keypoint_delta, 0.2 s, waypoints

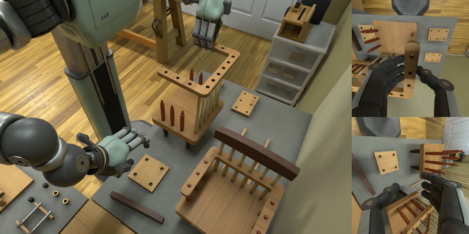R -115 562 315, 35 77 54, 41 -64 65, 46, tips 0 -32 145, 23 32 146, 0 32 146, -23 31 146. L 105 440 640, 3 100 -9, 58 5 82, 19, tips 0 19 144, 23 -18 147, 0 -18 147, -23 -18 147. Base. Camera 823, 0 79 61, 100 0 0

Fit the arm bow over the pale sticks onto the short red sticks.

R500500500497503496501497502t500500500i500500500m500500500r500500500 L485512507489499486506500510t500470484i500520492m500518493r500519492 B500500500
